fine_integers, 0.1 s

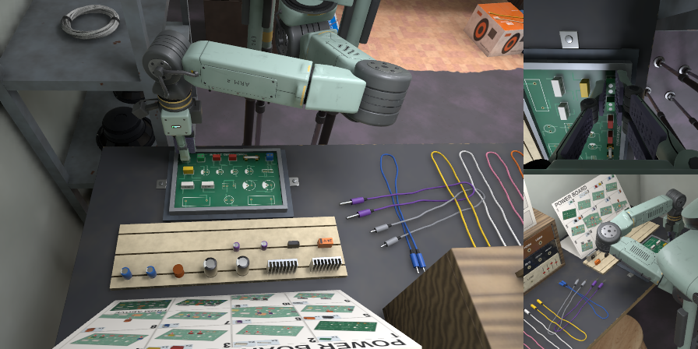R 556 -212 52, 1 1 -100, -97 -25 -1, 11. Base. Camera 1051 11 694, -59 -5 -81, -18 98 6
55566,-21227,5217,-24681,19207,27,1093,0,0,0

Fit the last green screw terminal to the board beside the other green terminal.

55567,-21226,4617,-24687,19218,30,14,-28,13,0
